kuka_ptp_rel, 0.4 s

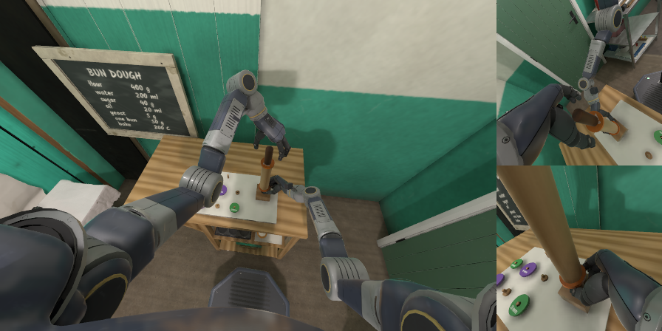R joints 2 21 -9 42 75 -44 -36, 529 -12 74, -14 73 -67, 98 19 0, 11, tips 16 30 124, 16 65 125, 6 45 62, -10 43 56, -22 42 51. L joints -11 57 -3 57 43 -112 -80, 526 -5 356, 0 0 -100, 34 94 0, 82, tips 16 2 124, 24 -94 125, 6 -96 125, -10 -40 66, -21 -39 60. Torso joints 769. Base. Head 8 54. Camera 108 9 841, 58 8 -81, 14 -99 0

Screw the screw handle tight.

R: PTP_REL {A1 0.00, A2 0.10, A3 0.03, A4 -0.19, A5 0.08, A6 -0.02, A7 -0.11}
R: GRIP(0.0)
L: PTP_REL {A1 -3.80, A2 -13.85, A3 3.11, A4 25.34, A5 -15.64, A6 13.05, A7 38.49}
L: GRIP(47.8)
L: SET_thumb({thumb_x -0.6, thumb_y -17.0, thumb_z 0.3})
L: SET_index({index_x 0.0, index_y 14.8, index_z 0.6})
L: SET_middle({middle_x 0.0, middle_y 16.3, middle_z 0.0})
